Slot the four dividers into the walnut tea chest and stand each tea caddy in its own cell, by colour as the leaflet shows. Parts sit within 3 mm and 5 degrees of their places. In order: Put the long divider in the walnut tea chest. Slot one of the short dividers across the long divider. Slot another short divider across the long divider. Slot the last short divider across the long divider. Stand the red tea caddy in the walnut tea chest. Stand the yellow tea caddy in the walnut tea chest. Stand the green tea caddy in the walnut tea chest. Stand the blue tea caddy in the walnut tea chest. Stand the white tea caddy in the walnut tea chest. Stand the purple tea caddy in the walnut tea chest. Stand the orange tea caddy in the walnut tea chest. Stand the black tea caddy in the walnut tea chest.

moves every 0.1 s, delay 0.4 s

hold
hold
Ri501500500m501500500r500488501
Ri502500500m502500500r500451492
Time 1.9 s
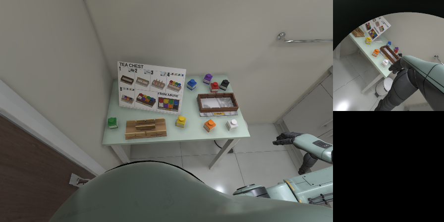C555 R627665308500600500465500594115t519487648i527625649m505626650r484626645e565638261 E480555

Ri503500500m502500500r502431465
Rm502500500r503444438
Rr504476447
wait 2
R498500501i500499500
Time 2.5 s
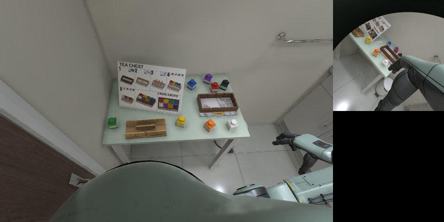C555 R627665308500600500465500594115t519487648i530625649m507626650r484560621e565638261 E480555

R490501505500501500500t500504501i500494501m500496500
R480503512t500507501i500491501m500493500
R468505519501502500500t500509501i500490500m500490500
R459507525501504500500t500510500i500490500m500490500
R454508527501504501500t500510500i500490500m500490500
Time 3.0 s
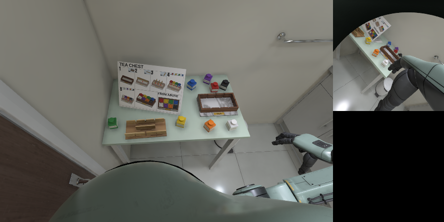C555 R625665309500600500466500594115t520488648i530622650m508625650r487549580e563639261 E480555

R453508528501503501500t500510500i500490500m500490500
R454508528501504501500t500510500i500490500m500489500
R454508527501504501500t500511500i500490500m500489500
R454507527502504501500t500511500i500489500m500489500
R453507527502503501500t500510500i500489500m500490500
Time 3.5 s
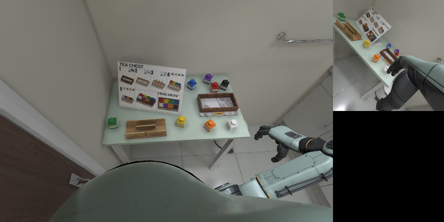C555 R606668320500600501471499596086t520503649i530606650m508610650r487549580e550649264 E480555

R452508526501503501500t500510500i500489500m500490500
R452508525501503500500t500509500i500490500m500490500
R452508524502503500500t500509500i500490500m500489500
R452507523502503501500t500510500i500494500m500489500
R451507522501502501500t500510500i500494500m500490500
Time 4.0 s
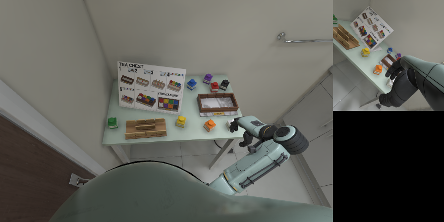C555 R580673335500600503478497597052t520519649i530589650m508592650r487549580e531658265 E480555

R450508521501502500500t500510500i500495500m500495500
R450508520t500504500m500497500
R449507519501501501500t500500499
R449507518501502501500t500505499i500497499m500496499r500500498
R449508516t500502500i501500500m500499500r500500499
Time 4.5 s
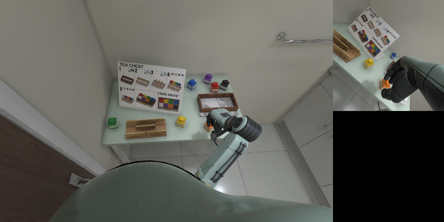C555 R553677348500600504483496599022t520534649i530576650m508575650r487549580e514663263 E480555

R448508515
R448508515501501501500i500501500
R449507516
R449507516
R448508515501501501500
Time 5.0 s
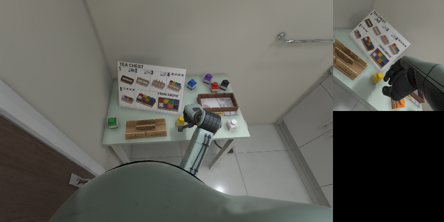C555 R522682359500600504486496599014t520539649i531573650m508573650r487549579e501666257 E480555

R449508515
R456506513
R465505510501500500500
R479503506
R491501503
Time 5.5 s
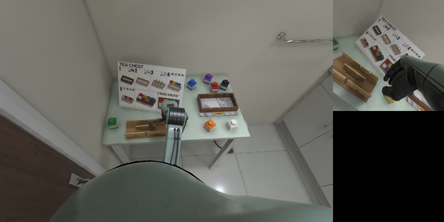C555 R494686367500600505488495599015t520539649i531573650m508573650r487549579e497666257 E480555

hold
hold
hold
hold
hold
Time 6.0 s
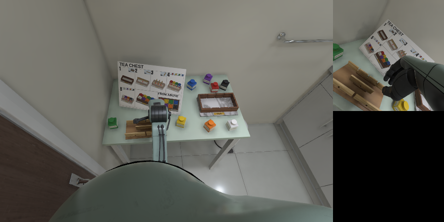C555 R483687370500600506489494599015t520539649i531573650m508573650r487549579e495666258 E480555

R499500500
B500500499
R499500500 B500500498
R499500500 B500500496
R498500500 B500500495
R497500499 B500500495
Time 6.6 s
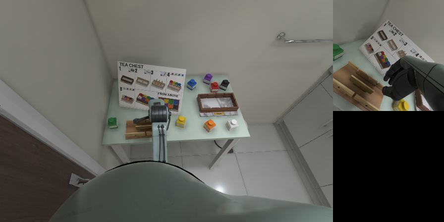C555 R483687370500600506488494599015t520539649i531573650m508573650r487549579e495666258 E480555

R496500499500499500500 B500500494
R495500499 B500500493
R495500499500499500500 B500500493
R494500499500498500500 B500500492
R492500499 B500500491
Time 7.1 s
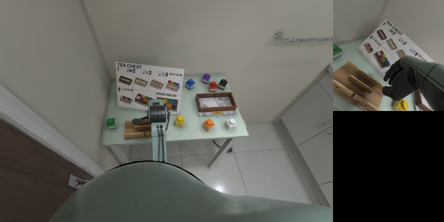C555 R482687370500600506488494599015t520539649i531573650m508573650r487549579e495666258 E480555

R492500499500498501500 B500500490
R491500499 B500500489
R491500498500498500500 B500500488
R490500498500498500500 B500500488
R488500498500498500500 B500500487
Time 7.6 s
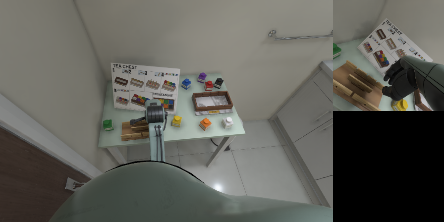C555 R478687369499600506485494599015t520539649i531573650m508573650r487549579e495666258 E480555

R487500498500497500500 B500500486
R487500497500497500500 B500500486
R487500497500497500500 B500500485
R486500497500497500500 B500500484
R485500496500497501500 B500500483
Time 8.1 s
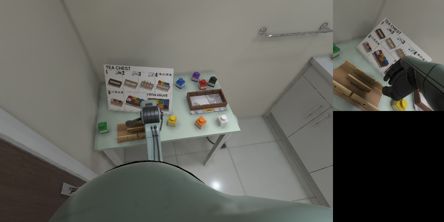C555 R472687368499600506481494598015t520539649i531573650m508573650r487549579e494666258 E480555

R485500496500497501500 B500500483
R484500496500497500500 B500500482
R483500495500497500500 B500500482
R483500495500496500500 B500500481
R483500494500496500500 B500500480
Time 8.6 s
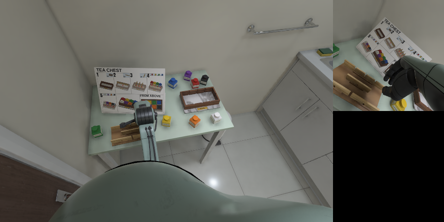C555 R465687366498600506476494597015t520539649i531573650m508573650r487549579e493666257 E480555

R482500494500496500500 B500500480
R481500494500496500500 B500500480
R481500493500496501500 B500500479
R481500492499496501500 B500500478
R481500492499496500500 B500500478
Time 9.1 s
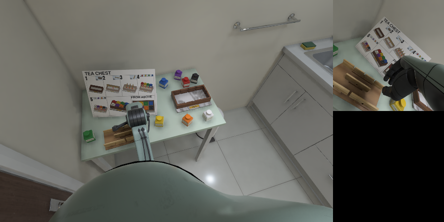C555 R456687363499600506470494595015t520539649i531573650m508573650r487549579e492666257 E480555

R480499492500496500500 B500500478
R479500491500495501500 B500500477
R479500491500495501500 B500500476
R480500490500496500500 B500500476
R479500489500496500500 B500500476
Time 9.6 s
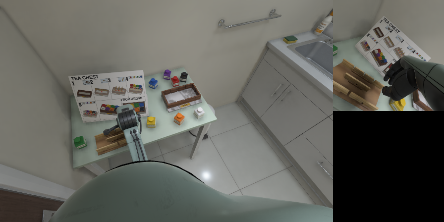C555 R445687359498600506462494593015t520539649i531573650m508573650r487549579e491666257 E480555

R479500489500495500500 B500500476
R479500489500495500500 B500500476
R479500488500495501500 B500500476
R479500487500495501500 B500500475
R479499487499495500500 B500500475
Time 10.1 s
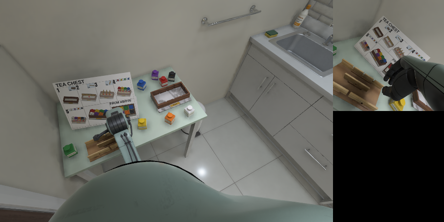C555 R433687354498600506455494589015t520539649i531573650m508573650r487549579e489666256 E480555

R479499487499495500500 B500500475
R479500486500495501500 B500500475
R480500485500495501500 B500500475
R480500485500495500500 B500500475
R480500485500495500500 B500500475
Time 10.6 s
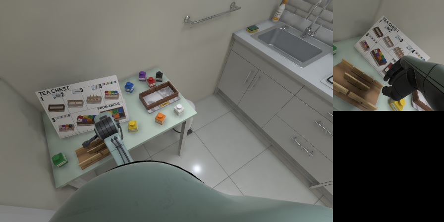C555 R422687347497600505446494584015t520539649i531573650m508573650r487549579e488666256 E480555

R480500485500495500500 B500500475
R480500484500495501500 B500500475
R481500484499495501500 B500500475
R482500483499495500500 B500500475
R482499483500495500500 B500500476
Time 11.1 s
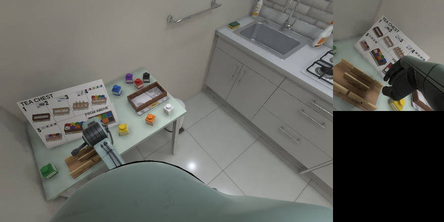C555 R411687338497600505439494579015t520539649i531573650m508573650r487549579e486666255 E480555

R482500483500495500500 B500500476
R482500483500495501500 B500500476
R483500482500495501500 B500500476
R484500482499495500500 B500500476
R484500482499495500500 B500500476
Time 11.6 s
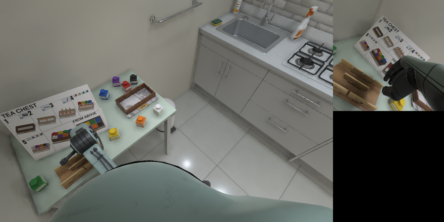C555 R400687329496600505432494573015t520539649i531573650m508573650r487549579e485666254 E480555

R484500482500495500500 B500500477
R485500481500495500500 B500500478
R486500481499495500500 B500500478
R486500482499495501500 B500500478
R487500483500495501500 B500500479
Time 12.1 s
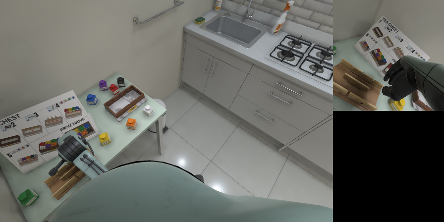C555 R390687318496600505425494565015t520539649i531573650m508573650r487549579e483666253 E480555

R487500483500496500500 B500500479
R488500482500496500500 B500500480
R488499482500496500500 B500500480
R489499483500496500500 B500500481
R489500484499496500500 B500500481
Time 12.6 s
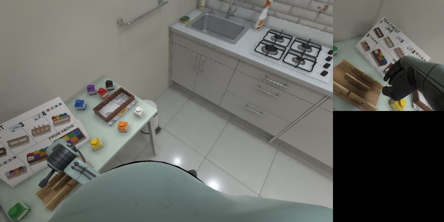C555 R382687308495600504419494558015t520539649i531573650m508573650r487549579e481665252 E480555

R490500484499496501500 B500500482
R491500484500496501500 B500500483
R491500484500496500500 B500500483
R492500484500496500500 B500500484
R492500485500497500500 B500500485
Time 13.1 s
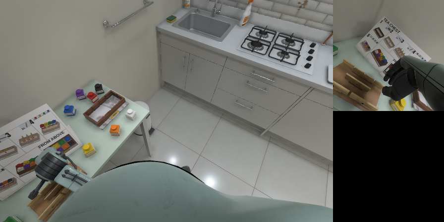C555 R377687300495600503415494553015t520539649i531573650m508573650r487549579e479665252 E480555

R493500486499497500500 B500500485
R493500486499497500500 B500500486
R494500486500497500500 B500500487
R494500487500497500500 B500500488
R494500488500497500500 B500500488
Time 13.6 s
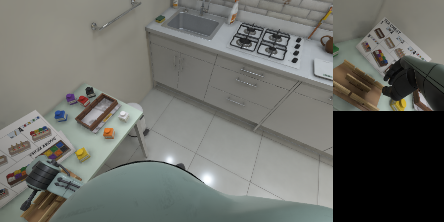C555 R372687291495600503412494547015t520539649i531573650m508573650r487549579e478665251 E480555

R495500489500497500500 B500500489
R495500489 B500500490
R496500490500498500500 B500500491
R496499491500498500500 B500500491
R496499491499498501500 B500500492
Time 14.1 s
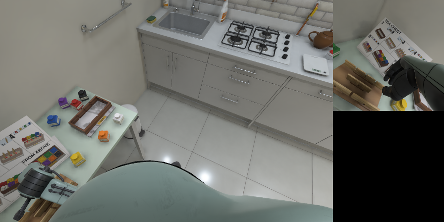C555 R369687284495600503409494542015t520539649i531573650m508573650r487549579e477665250 E480555

R497500492499498501500 B500500493
R498500493500498500500 B500500494
R498500493 B500500495
R497500494500499500500 B500500496
R498500495 B500500497
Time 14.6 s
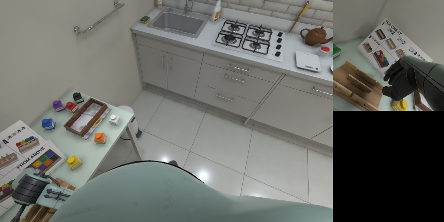C555 R367687278494600502408494538015t520539649i531573650m508573650r487549579e476665249 E480555

R499500496500499500500 B500500498
R499500497
R499500497
hold
R501500498 B501500500
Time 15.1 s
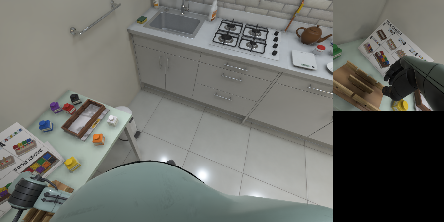C555 R366687275494600503407494536015t520539649i531573650m508573650r487549579e476665249 E480555

R501500497500499500500 B503500500
R501500497 B504500500
R501500497 B504500500
R502500495 B505500500
R502500493 B506500500
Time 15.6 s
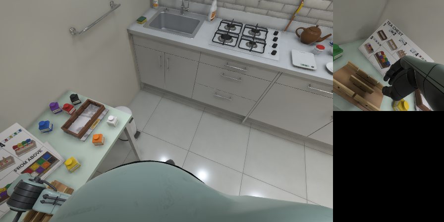C555 R365687274494600503407494536015t520539649i531573650m508573650r487549579e476665249 E480555

R503500493 B507500500
R503500493 B508500500
R503500492 B509500500
R503500491 B510500500
R504500490 B511500500
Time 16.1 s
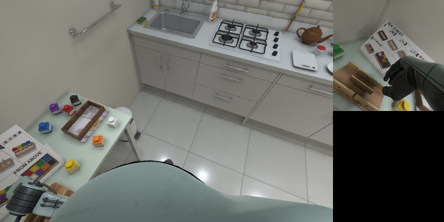C555 R366687271494600503407494535015t520539649i531573650m508573650r487549579e477665248 E480555

R504500489 B512500500
R504500489 B512500500
R504500488 B513500500
R505500487 B513500500
R505500487 B514500500
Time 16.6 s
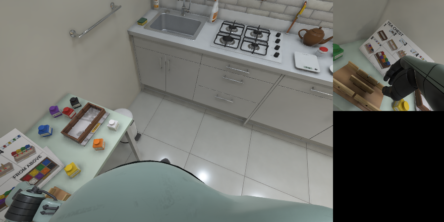C555 R368687266494600503407493535015t520539649i531573650m508573650r487549579e480666246 E480555

R505500487 B515500500
R505500486 B515500500
R505500486 B515500500
R506500485 B516500500
R506500484 B517500500
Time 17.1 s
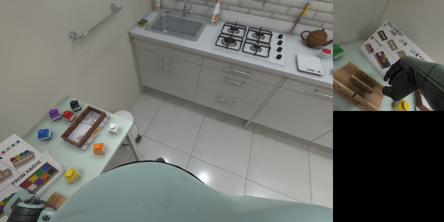C555 R371687259494600503407493535015t520539649i531573650m508573650r487549579e483666245 E480555

R505500484 B517500500
R505500485 B517500499
R506500484 B517500499
R506500484 B517500500
R506500484 B517500500
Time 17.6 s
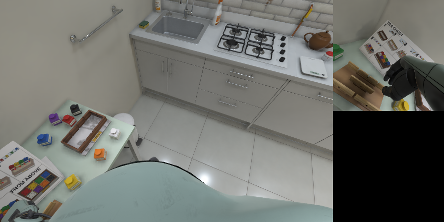C555 R374687251494600503407493535015t520539649i531573650m508573650r487549579e486666243 E480555

R506500484 B517500500
R506500484 B517500500
R506500484 B517500500
R506500485 B516500500
R506500485 B516500500
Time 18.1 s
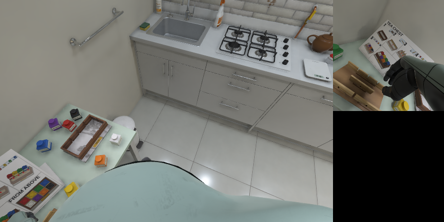C555 R377687241494600503407493535015t520539649i531573650m508573650r487549579e489667243 E480555

R505500485 B516500500
R505500485 B516500500
R505500486 B515500500
R505500487 B515500500
R505500487 B514500500
